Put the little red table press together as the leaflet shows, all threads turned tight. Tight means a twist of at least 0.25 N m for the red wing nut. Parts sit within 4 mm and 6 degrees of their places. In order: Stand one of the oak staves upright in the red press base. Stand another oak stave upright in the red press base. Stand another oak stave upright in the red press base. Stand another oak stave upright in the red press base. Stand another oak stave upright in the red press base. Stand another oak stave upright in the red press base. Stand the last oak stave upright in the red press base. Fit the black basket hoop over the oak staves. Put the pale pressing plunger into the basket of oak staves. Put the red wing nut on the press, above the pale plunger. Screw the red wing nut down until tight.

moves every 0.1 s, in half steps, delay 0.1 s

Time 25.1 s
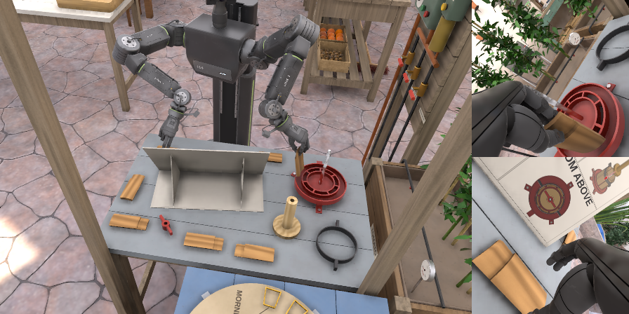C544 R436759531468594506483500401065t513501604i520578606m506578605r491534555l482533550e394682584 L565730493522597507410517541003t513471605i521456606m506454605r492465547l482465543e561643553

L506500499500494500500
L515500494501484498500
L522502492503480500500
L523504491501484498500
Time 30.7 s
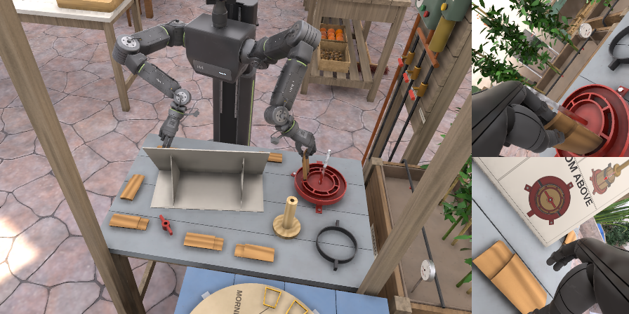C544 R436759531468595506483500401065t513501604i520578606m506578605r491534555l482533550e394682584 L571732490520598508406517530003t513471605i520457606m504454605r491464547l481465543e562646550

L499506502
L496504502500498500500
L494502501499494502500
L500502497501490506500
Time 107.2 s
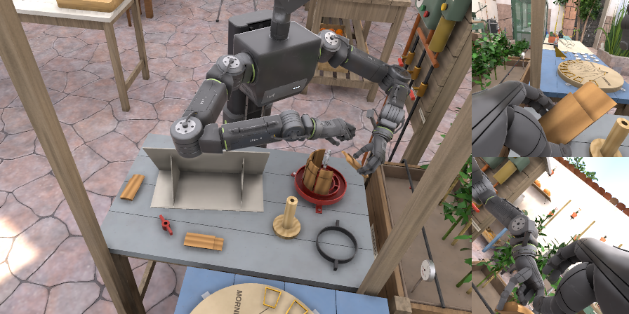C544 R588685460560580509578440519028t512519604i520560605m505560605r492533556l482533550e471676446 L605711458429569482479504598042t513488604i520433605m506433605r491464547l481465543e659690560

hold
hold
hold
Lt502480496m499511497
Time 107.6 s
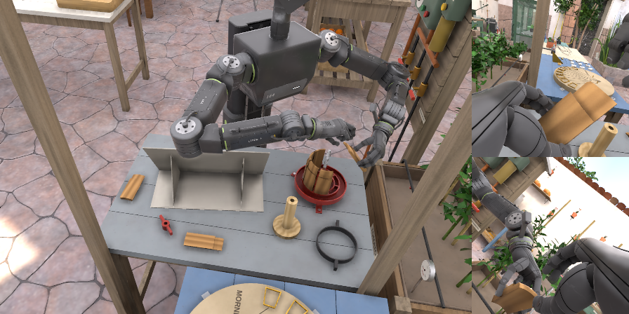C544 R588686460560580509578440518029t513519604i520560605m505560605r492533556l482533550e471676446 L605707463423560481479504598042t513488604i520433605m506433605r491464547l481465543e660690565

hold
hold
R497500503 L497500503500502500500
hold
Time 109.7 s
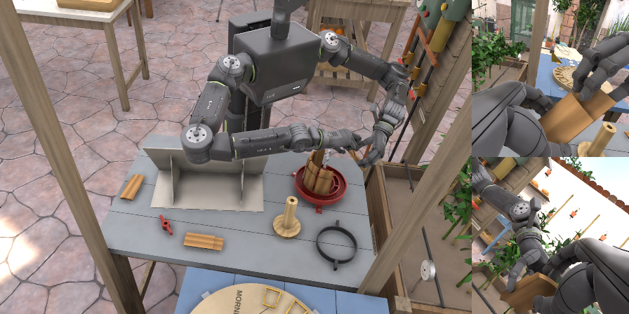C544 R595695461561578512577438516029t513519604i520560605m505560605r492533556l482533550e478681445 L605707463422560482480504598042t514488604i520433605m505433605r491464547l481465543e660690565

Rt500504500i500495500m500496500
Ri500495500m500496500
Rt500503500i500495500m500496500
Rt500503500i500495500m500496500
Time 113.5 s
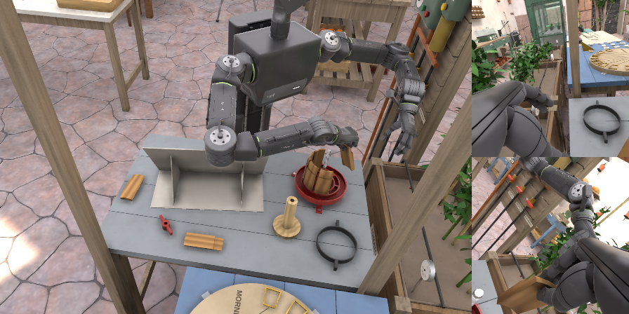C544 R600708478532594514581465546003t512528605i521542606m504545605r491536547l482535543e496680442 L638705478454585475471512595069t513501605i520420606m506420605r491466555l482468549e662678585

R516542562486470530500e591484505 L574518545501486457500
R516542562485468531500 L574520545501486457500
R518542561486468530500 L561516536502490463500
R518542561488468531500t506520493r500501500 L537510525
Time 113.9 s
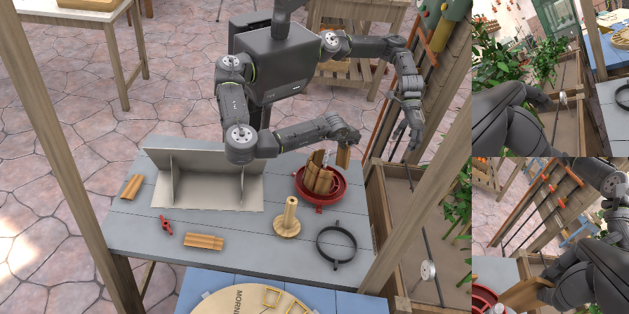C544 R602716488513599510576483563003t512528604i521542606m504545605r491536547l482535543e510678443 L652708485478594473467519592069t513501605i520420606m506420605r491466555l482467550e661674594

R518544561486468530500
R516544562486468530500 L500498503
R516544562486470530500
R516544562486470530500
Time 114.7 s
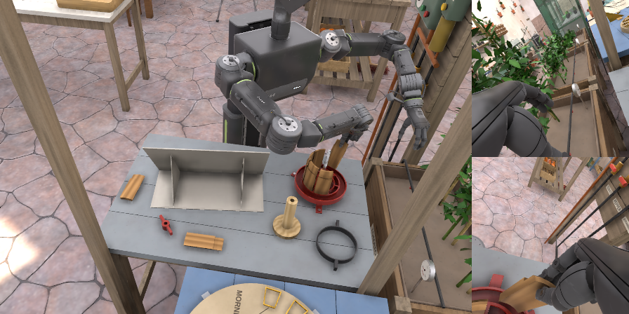C544 R607730506480598494551515584003t513528605i521543606m504545605r491536547l482535543e541678455 L657710488488596473467522592069t513501605i520420606m506420605r491466555l482467550e660672597

R496498499500500500500
R497498500
hold
R499498502500502500500
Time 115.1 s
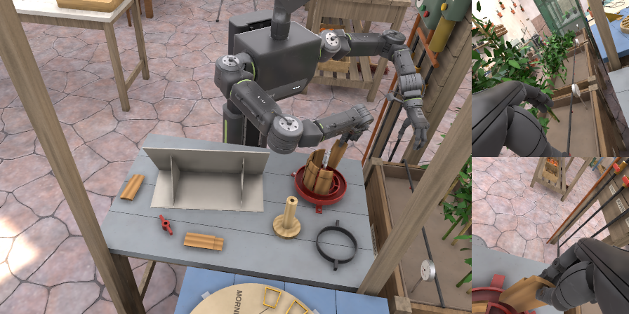C544 R607730506479597494550516585003t513528605i521543606m504545605r491536547l482535543e541678455 L657710488488596473467522592069t513501605i520420606m506420605r491466555l482467550e660672597

R497500495496510502500
R492500488495518503500
R488504483495516503500
R487504481497510503500
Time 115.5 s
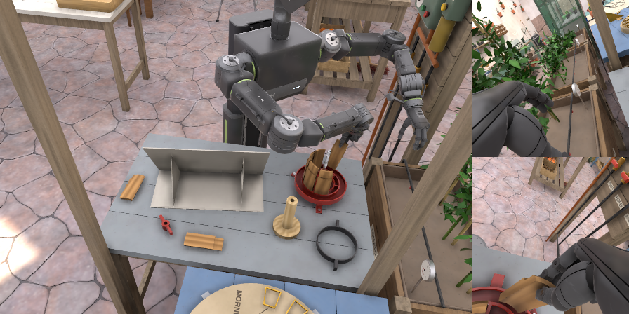C544 R607730506477597493553518583003t513528605i521543606m504545605r491536547l482535543e541677455 L657710488488596473467522592069t513501605i520420606m506420605r491466555l482467550e660672597

R487506481499504502500
R488508483
R490508487
R492508494e497498497
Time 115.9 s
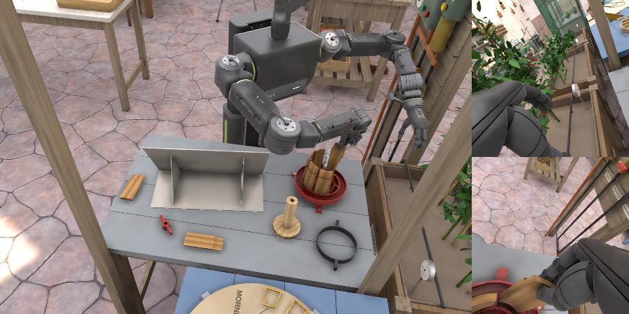C544 R606731503476597493557520580003t513528605i521543606m504545605r491536547l482535543e538677453 L657710488488596473467522592069t513501605i520420606m506420605r491466555l482467550e660672597

R496506499t504520492
R497506500
R500506503500502500500
R502504501500506500500
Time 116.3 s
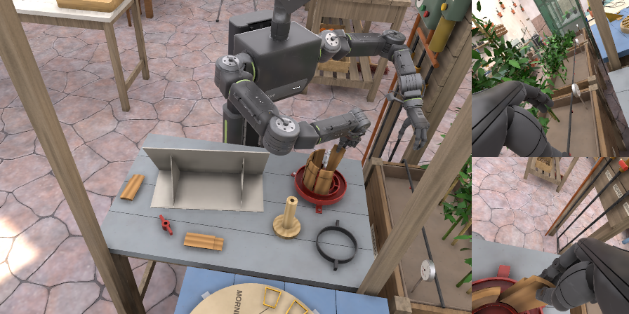C544 R605733502476597493557520580003t513528605i521543606m504545605r491536547l482535543e538677453 L657710488488596473467522592069t513501605i520420606m506420605r491466555l482467550e660672597

R501502496503510497500
R497502487507512495500
R490502487508510491500
R485502490507506488500
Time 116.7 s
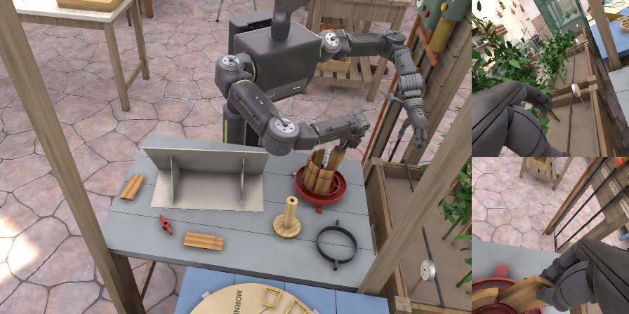C544 R605734501476597494560519578003t513528605i521543606m504545605r491536547l482535543e537678452 L657710488488596473467522592069t513501605i520420606m506420605r491466555l482467550e660672597

R482500493507502485500
R481500495507500485500
R478502498503498484500
R476504501501498483500
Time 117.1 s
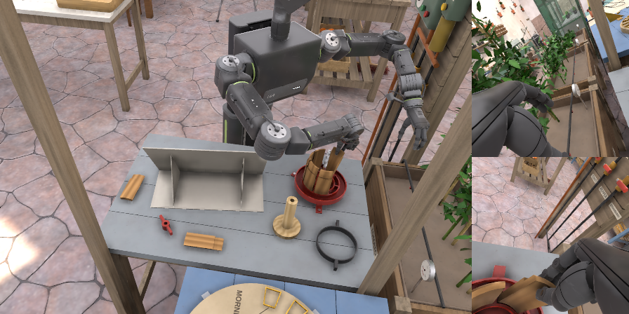C544 R603734500484599500563510577003t513528605i521543606m504545605r491536547l482535543e531680450 L657710488488596473467522592069t513501605i520420606m506420605r491466555l482467550e660672597

R473504501498498480500
R473502504497498482500
R481500505497498487500
hold
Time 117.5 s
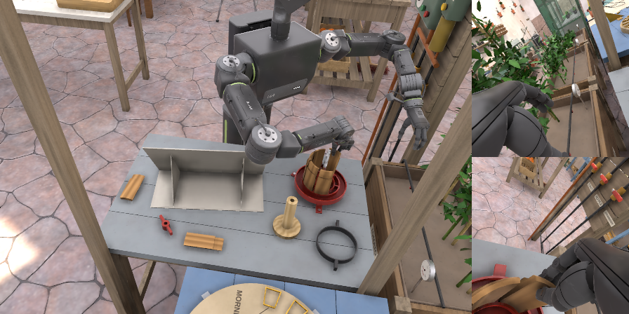C544 R600735499494600500563504577003t513528605i521543606m504545605r491536547l482535543e524682447 L657710488488596473467522592069t513501605i520420606m506420605r491466555l482467550e660672597

hold
hold
hold
hold
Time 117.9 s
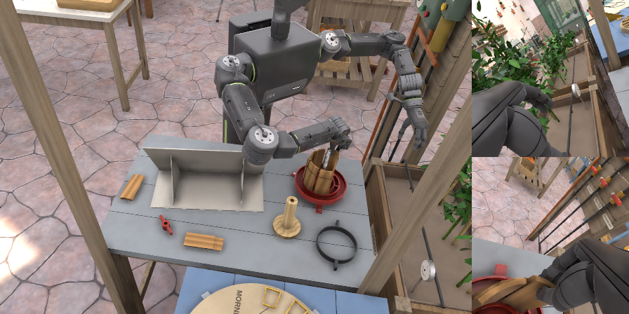C544 R599735500497600499563503578003t513528605i521543606m504545605r491536547l482535543e523682447 L657710488488596473467522592069t513501605i520420606m506420605r491466555l482467550e660672597

hold
R496498499
hold
R497498497
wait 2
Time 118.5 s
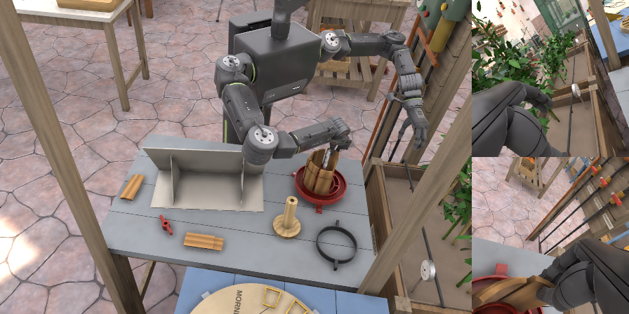C544 R599735500497600499563503578003t513528605i521543606m504545605r491536547l482535543e522682446 L657710488488596473467522592069t513501605i520420606m506420605r491466555l482467550e660672597

hold
R496502502501500498500t504521491i497491496m500491495
R494504501
R494508501500500497500
R494508501t503517494i497493498m500493497
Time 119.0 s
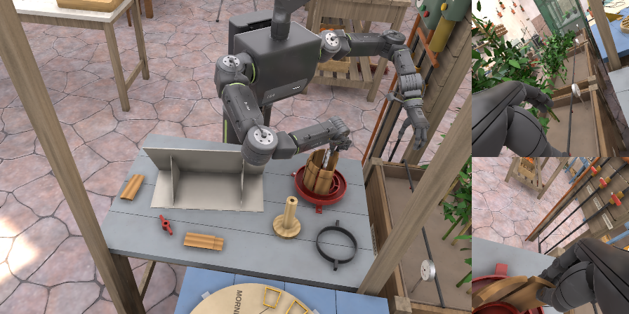C544 R599736499497600500563502578003t513528604i521542605m505544604r491536547l482535543e522682446 L657710488488596473467522592069t513501605i520420606m506420605r491466555l482467550e660672597

R496504502t501506498i499498499m500498499
Rt500499500i500501500m500501500
Ri500501500m499502500
R499492502t500499500i500501501m500502500
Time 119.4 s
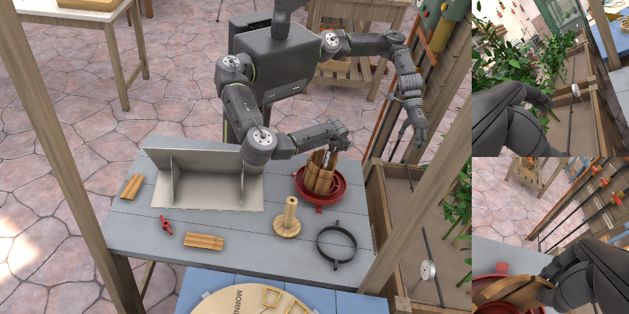C544 R599737499498600499563502578005t513527604i521544606m505545605r491536547l482535543e521683446 L657710488488596473467522592069t513501605i520420606m506420605r491466555l482467550e660672597

R499466502t500498500i500502501m500502500
R499438504t500495500i499506500m500505500r500499501l500499501e505464494
R501414506t500492500i499513500m500509501r500500503l500500502e508452494
R502410507t500495500i500512500r500499504l500499503e509450495
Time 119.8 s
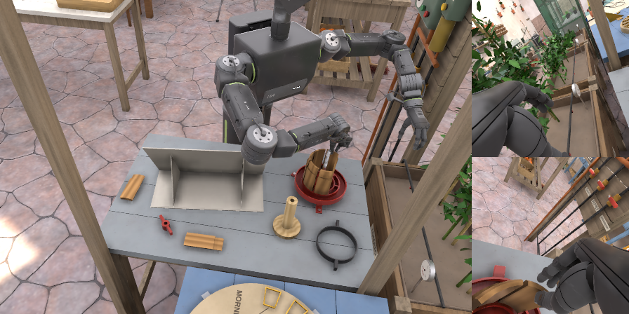C544 R599731500498600499563502578013t512523605i521547607m505550605r491536548l481535543e522681446 L657710488488596473467522592069t513501605i520420606m506420605r491466555l482467550e660672597

R501434506t500499500i499508498m500506500r500497504l501498505e505466497
Rt500502500r500498504e506482499
Rr500499504l500500502
Rl500500501
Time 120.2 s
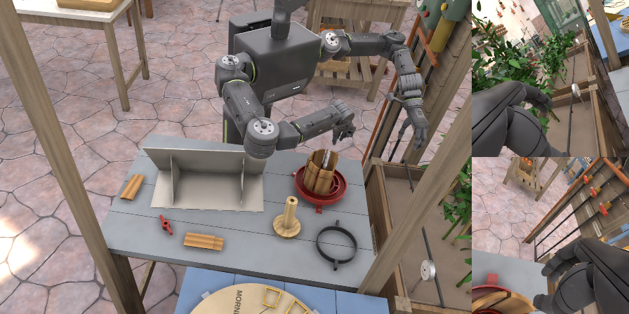C544 R599721500498600499563502578024t512521605i520557606m505557605r491533553l482533548e523674445 L657710488488596473467522592069t513501605i520420606m506420605r491466555l482467550e660672597

Rl500500501
Rr500500501
R496494502e500498500 L497494500e501492498
R496482502l501500501e500486500 L497484500e501480498
R497466500e500470500 L497466500e501466498
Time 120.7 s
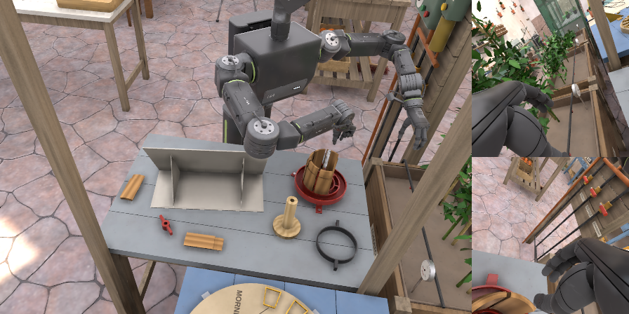C544 R599720501498600499563502578023t512521605i520558605m505557605r491533555l482533549e523674445 L657710488488596473467522592069t513501605i520420606m506420605r491466555l482467550e660672597

R497448500e500454500 L496448502e501456498
R497442500e500448500 L496440502e501452498
R497444500e500450500 L496444502e500452497
R497444500e500448500 L497442500e500448497
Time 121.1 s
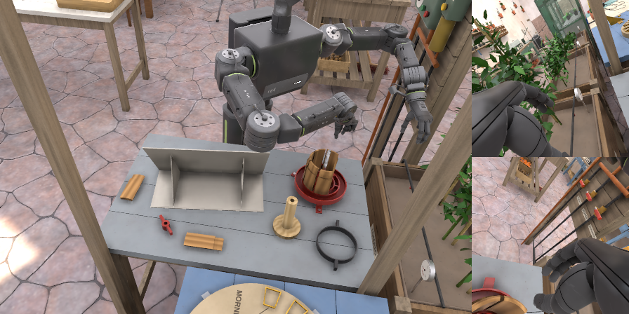C544 R599712500498600499563502578023t512521605i520558605m505557605r491534556l482533550e523667445 L657701488488596473467522592069t513501605i520420606m506420605r491466555l482467550e660666597

R499444502e500446500 L497444500e500446497
R499440502e500442500 L497440500e500442497
R497440503e500442500 L497440500e501442498
R496448502e500446500 L497446500e501444498
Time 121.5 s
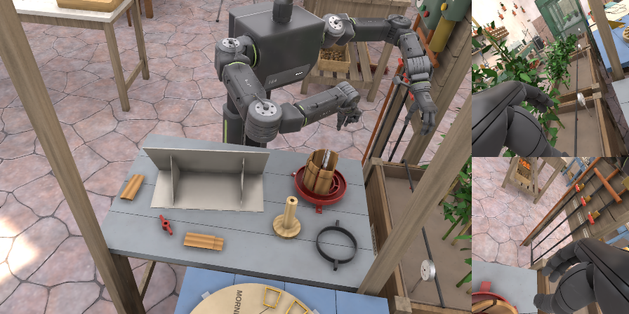C544 R599703500498600499563502578023t512521605i520558605m505557605r491534556l482533550e523658445 L657692488488596473467522592069t513501605i520420606m506420605r491466555l482467550e660657597

R496462502e500456500 L497462500e500454497
hold
L497492500
R497498500
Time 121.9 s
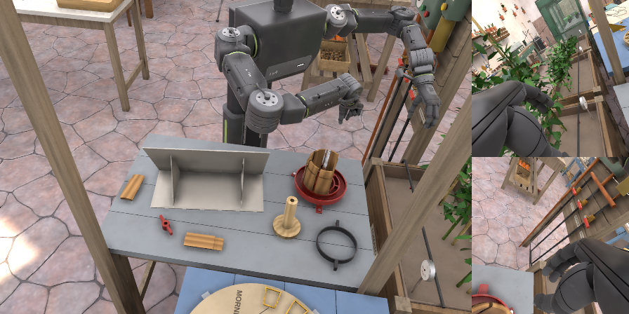C544 R599697501498600499563502578023t512521605i520558605m505557605r491534556l482533550e523650445 L657686488488596473467522592069t513501605i520420606m506420605r491466555l482467550e660648597

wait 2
L496496502
hold
B495494501
B487484502
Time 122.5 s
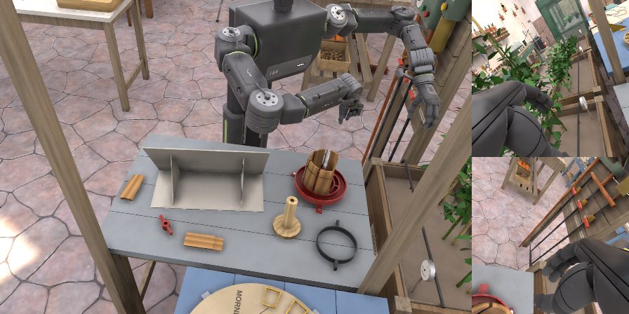C544 R599697501498600499563502578023t512521605i520558605m505557605r491534556l482533550e523650445 L657686488488596473467522592069t513501605i520420606m506420605r491466555l482467550e660648597

B479474503
B477472503
B481478502
hold
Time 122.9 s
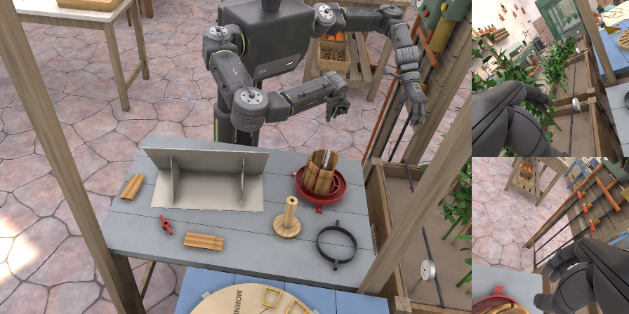C544 R586696503498600499562502578023t512521605i520558605m505557605r491534556l482533550e512650446 L644685491489596473466522592069t513501605i520420606m506420605r491466555l482467550e649648599

hold
hold
hold
hold
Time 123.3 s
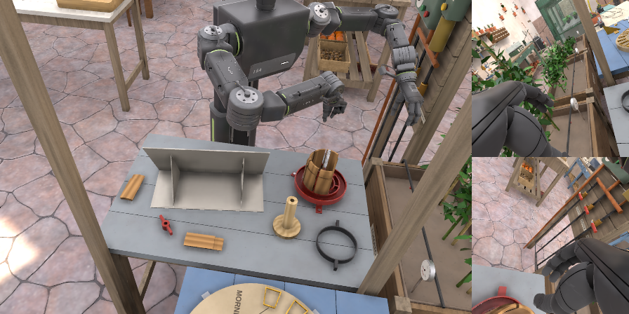C544 R587697503497600499562502578023t512521605i520558605m505557605r491534556l482533550e510650447 L645687491488596473466521592069t513501605i520420606m506420605r491466555l482467550e646648600

hold
hold
hold
hold
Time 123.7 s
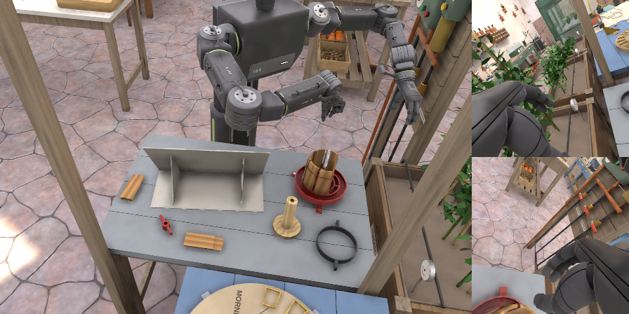C544 R585696503498600499562502578023t512521605i520558605m505557605r491534556l482533550e509650447 L643686491489596473466522592069t513501605i520420606m506420605r491466555l482467550e646648600

hold
hold
hold
R476462485499514504500t500499500m500501500
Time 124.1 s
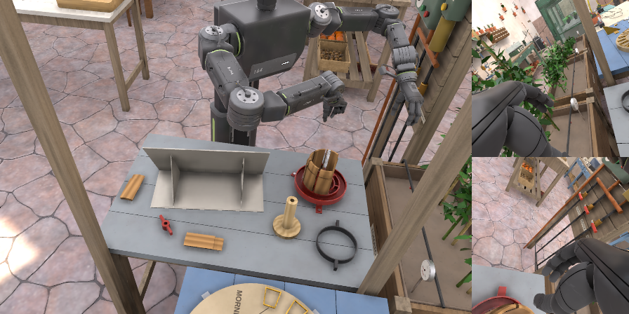C544 R586697503498600499562502578023t512521605i520558605m505557605r491534556l482533550e510650447 L644686491488596473466522592069t513501605i520420606m506420605r491466555l482467550e646648600

R460428470498528509500t500493500i500506500m500507500
R446404459497540513500t500488500i500512500m500512500
R440406456499542514500t500484500i500516500m500516500
R437418454497544513500t500485500i500515500m500515500
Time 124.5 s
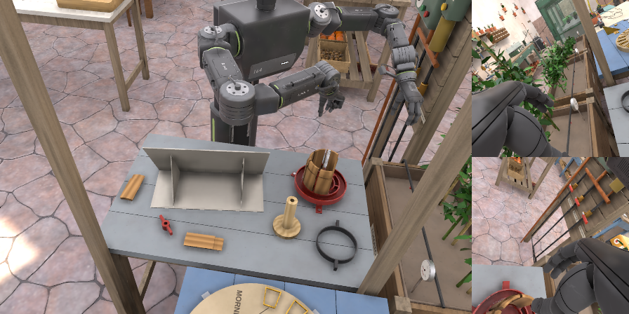C544 R580686498493600499573506568040t512513605i520566606m505566605r491534556l482533550e504644445 L644686491488596473466522592069t513501605i520420606m506420605r491466555l482467550e646648600

R438432452497544513500e429442492
R437448451496546512500e429450496
R437460451496546512500e426454499
R435476453494546511500
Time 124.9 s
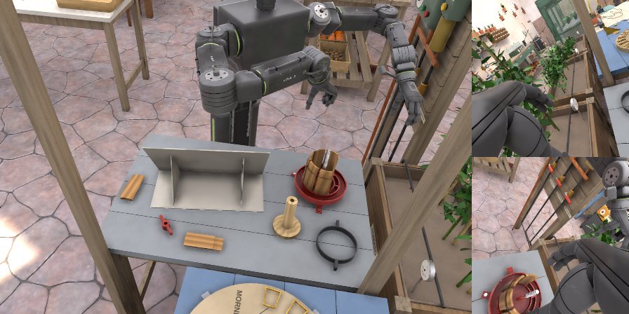C544 R570675490486599500588513546064t512501605i520578606m505578605r491534556l482533550e492634443 L643686491488596473466522592069t513501605i520420606m506420605r491466555l482467550e646648600

R435490450494546511500
R435508450492546509500
R434520448492546509500
R432530450491546508500
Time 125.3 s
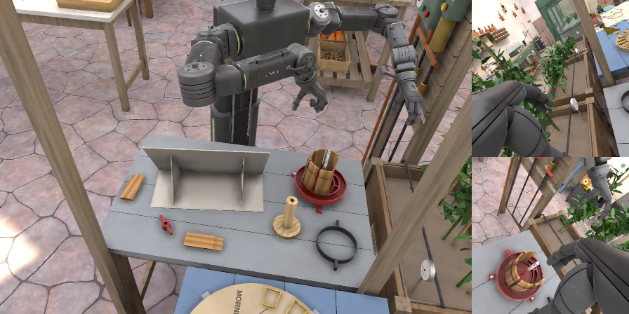C544 R559674482481598501596519521065t512501605i520578606m505578605r491534556l482533550e479630443 L643686491488596473466522592069t513501605i520420606m506420605r491466555l482467550e646648600

R432534450491546508500
R432536450489546507500
R432538450491548508500
R434538448491548508500e439506518
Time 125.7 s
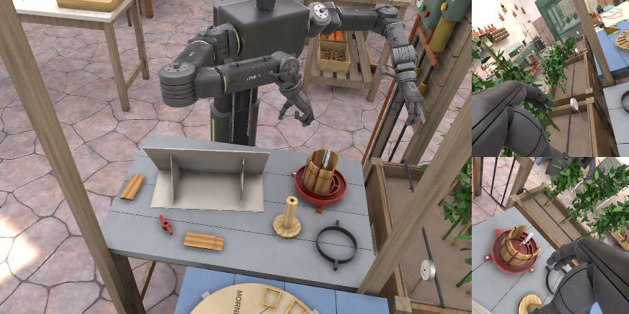C544 R548679473477597502597523493065t512501605i520578606m505578605r491534556l482533550e467631445 L643686491488596473466522592069t513501605i520420606m506420605r491466555l482467550e646648600

R434540448491548508500e442496520
R434538448489546507500e445494523
R434538451489546507500e448494522
R434538451491546508500e454496522
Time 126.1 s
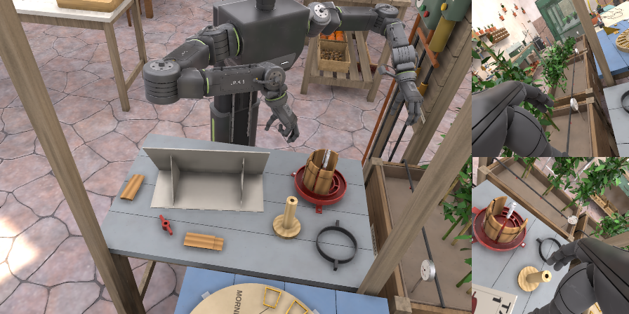C544 R538686464474596504590526466065t512501605i520578606m505578605r491534556l482533550e456632448 L643686491488596473466522592069t513501605i520420606m506420605r491466555l482467550e646648600

R434538448490546510500e458494520
R434540448490548510500e462500518
R434538448489548507500e461508520
R434538448489548507500
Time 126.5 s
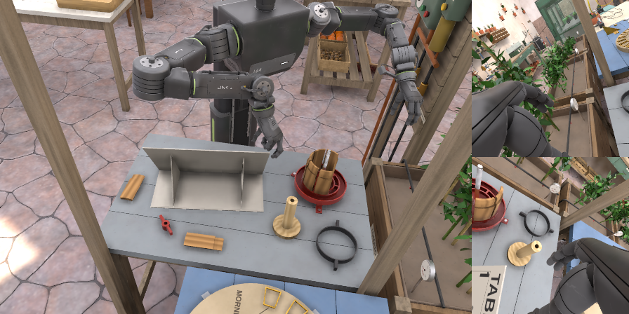C544 R528692456471595506578527444065t512501605i520578606m505578605r491534556l482533550e449631452 L643686491488596473466522592069t513501605i520420606m506420605r491466555l482467550e646648600

R432538450491546508500
R432540450491546508500
R432540450491546508500
R435544450488546508500
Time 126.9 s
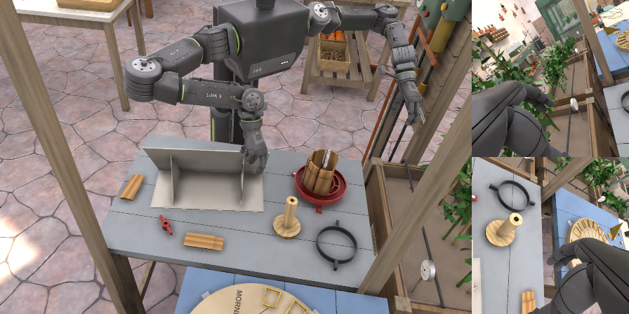C544 R516700446469595510556527422065t512501605i520578606m505578605r491534556l482533550e442635455 L643686491488596473466522592069t513501605i520420606m506420605r491466555l482467550e646648600

R437548451488544508500
R440556454488542508500
R441562455488540506500
R443570456488538506500
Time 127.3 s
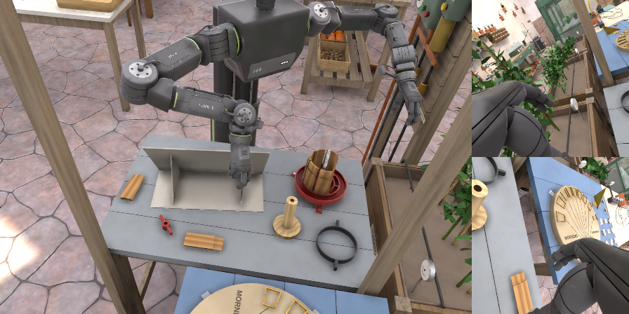C544 R506708438468594512533523409065t512501605i520578606m505578605r491534556l482533550e439638457 L643686491488596473466522592069t513501605i520420606m506420605r491466555l482467550e646648600

R445578460486536504500
R448588463486532504500
R451596465485528503500
R453604466485526503500
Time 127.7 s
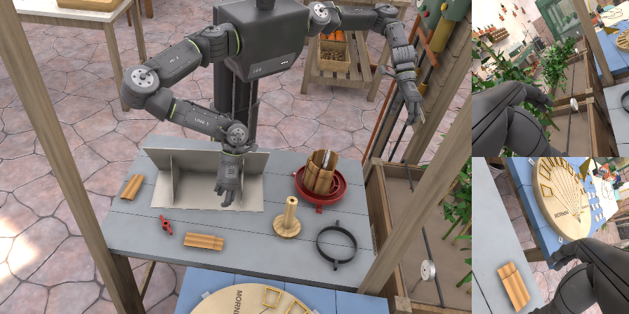C544 R497722430468594512513517402065t512501605i520578606m505578605r491534556l482533550e438643457 L643686491489596473466522592069t513501605i520420606m506420605r491466555l482467550e646648600

R454612468485524503500e535538479
R457618470485522503500e543542476
R460622470483520502500e551550475
R462624471483520502500e557560477
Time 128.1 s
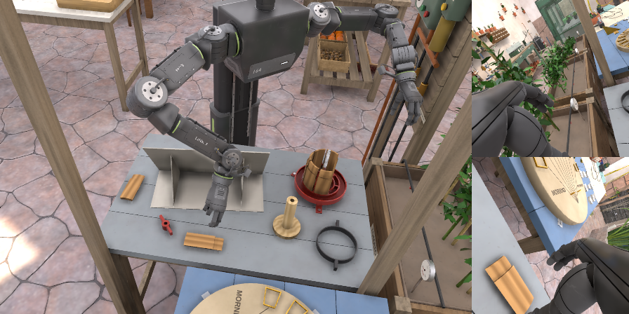C544 R489741424468594509499509400065t512501605i520578606m505578605r491534556l482533550e443649455 L643686491489596473466522592069t513501605i520420606m506420605r491466555l482467550e646648600

R462620474483520502500e555564483
R473586483e543550489
hold
R496512499497502500500
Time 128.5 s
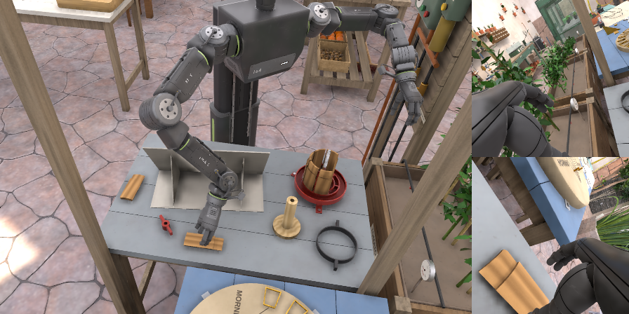C544 R483759420467594505488501401065t512501605i520578606m505578605r491534556l482533550e452658452 L643686491489596473466522592069t513501605i520420606m506420605r491466555l482467550e646648600

hold
hold
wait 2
R502500501
hold
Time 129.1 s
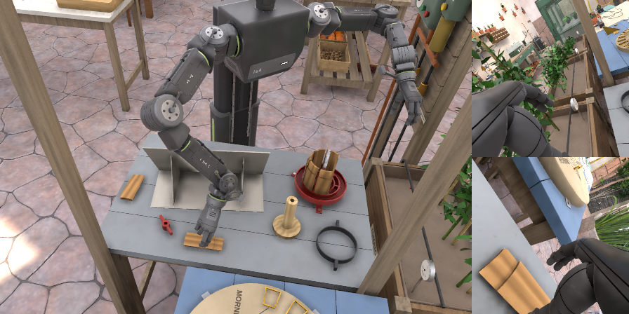C544 R483759420467594504488500401065t512501605i520578606m505578605r491534556l482533550e453659451 L643686491489596473466522592069t513501605i520420606m506420605r491466555l482467550e646648600

R502500501
hold
hold
R500520503e506516502
R500540503e511534506
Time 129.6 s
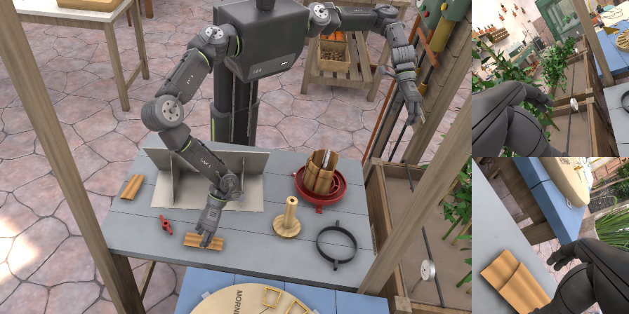C544 R484759420467594504488500401065t512501605i520578606m505578605r491534556l482533550e453659451 L643686491489596473466522592069t513501605i520420606m506420605r491466555l482467550e646648600

R499558504
R500558503 L499500502
R500542503
hold
